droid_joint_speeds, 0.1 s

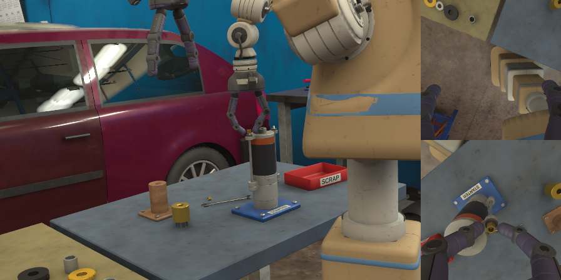R joints 117 21 -109 118 -71 17 155, 332 -169 232, 0 0 -100, 86 50 0, 16, tips 0 -16 146, 0 16 146. L joints 159 28 -122 115 -71 54 -102, 301 240 426, 0 0 -100, 0 -100 0, 126, tips 0 75 146, 0 -74 147. Torso joints 561. Base. Camera -158 1050 470, 43 -88 -19, -90 -43 -7

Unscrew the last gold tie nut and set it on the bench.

[0.00, 0.00, 0.00, 0.00, 0.00, 0.00, 0.00, 0.87, 0.000, 0.000, 0.000, 0.000, 0.000, 0.000, 0.00, 0.00, 0.00, 0.00, 0.00, 0.00, 0.00, 0.00, 0.000, 0.000, 0.000, 0.000, 0.000, 0.000, 0.000, 0.000, 0.000, 0.00]
